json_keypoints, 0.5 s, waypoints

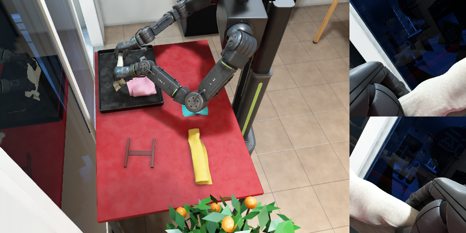R 642 -54 93, 42 23 -88, 90 5 44, 8, tips 10 24 104, 21 45 105, 5 44 106, -8 36 47, -19 35 43. L 639 88 96, 45 -18 -87, -89 -5 -45, 18, tips 12 -5 105, 18 -35 103, 4 -34 103, -9 -36 47, -18 -35 43. Base. Camera 371 1121 1161, -2 -59 -81, -100 2 1
{"right": {"points": [591.9, -81.7, 198.5, 629.5, -54.5, 86.9, 654.7, -53.1, 99.3], "thumb": [10.3, 23.7, 104.5], "index": [20.5, 44.6, 105.3], "middle": [5.2, 44.2, 105.7], "ring": [-8.4, 36.3, 47.1], "little": [-18.8, 35.4, 42.9]}, "left": {"points": [585.2, 109.4, 200.9, 622.4, 86.5, 87.6, 655.9, 88.5, 104.5], "thumb": [12.0, -4.7, 105.5], "index": [18.0, -35.4, 103.1], "middle": [3.8, -34.2, 103.5], "ring": [-8.9, -35.8, 47.0], "little": [-18.4, -35.2, 42.7]}, "base": [0.0, 0.0, 0.000]}

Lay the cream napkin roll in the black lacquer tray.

{"right": {"points": [631.5, -88.7, 157.1, 683.4, -56.7, 53.2, 700.5, -54.5, 64.5], "thumb": [13.3, 38.7, 100.5], "index": [18.3, 39.2, 103.5], "middle": [4.6, 37.7, 102.6], "ring": [-8.5, 36.4, 47.3], "little": [-18.6, 35.4, 42.8]}, "left": {"points": [614.6, 103.0, 161.6, 672.7, 85.6, 57.5, 691.5, 88.0, 70.1], "thumb": [12.5, -10.0, 105.8], "index": [18.1, -36.0, 102.7], "middle": [4.1, -32.3, 102.3], "ring": [-9.1, -36.0, 46.7], "little": [-17.9, -34.4, 43.5]}, "base": [-0.2, 0.1, 0.000]}
